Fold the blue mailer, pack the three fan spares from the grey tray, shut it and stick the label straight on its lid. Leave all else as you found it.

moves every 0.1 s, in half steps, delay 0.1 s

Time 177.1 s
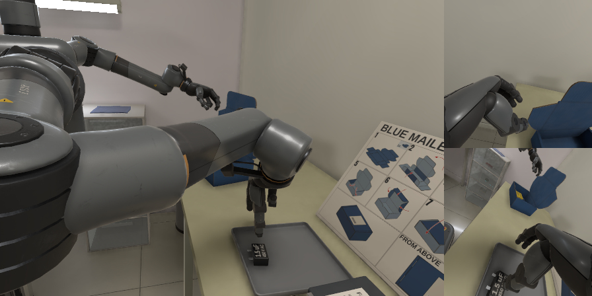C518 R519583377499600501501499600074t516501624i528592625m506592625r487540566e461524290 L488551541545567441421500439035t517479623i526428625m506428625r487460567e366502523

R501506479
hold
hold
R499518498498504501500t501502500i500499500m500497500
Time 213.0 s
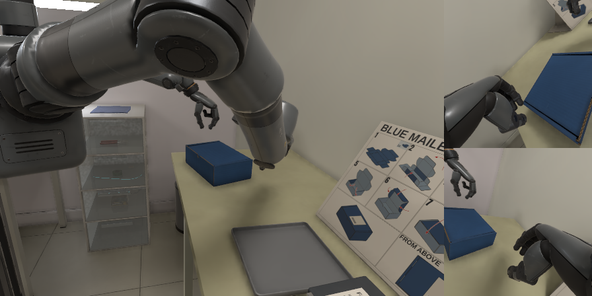C518 R531568427490593536553475581034t517521623i526572624m506571624r487540567e491492319 L484566519502600501400502494017t517470623i525437624m506437625r487460567e370506523

R499500461503508492500
R497500457503508492500
R498500463504508494500
R501500473502506495500
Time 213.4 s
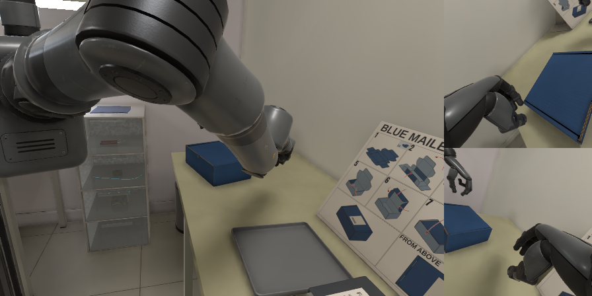C518 R530568419498592538556470577034t517521623i526572624m506571624r487540567e484497308 L484566520502600501400502493017t517470623i525437624m506437625r487460567e370506523

R501500479502504495500
R500500482502504495500
R499502479503506496500
R499500479503504496500
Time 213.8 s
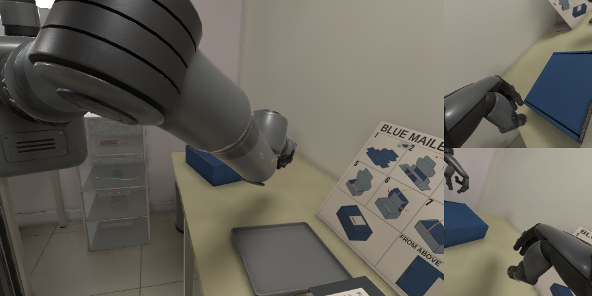C518 R531568414503592539558466574034t517521623i526572624m506572624r487540567e479500303 L484567520502600500400502493017t517470623i525437624m506437625r487460567e370506523

R499500479503504496500
R500500480502504495500
R500500480502504495500
R500500480503504496500
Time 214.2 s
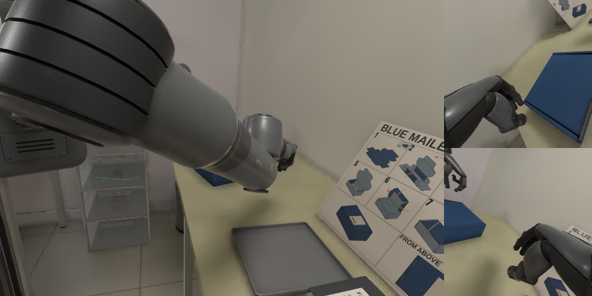C518 R531568409507591541559463572034t517521623i526572624m506572624r487540567e475503299 L484567520502600501400502493017t517470623i525437624m506437625r487460567e370506523

R501500473503506496500
R501500464503508492500
R501500455504510489500
R501500451506510488500
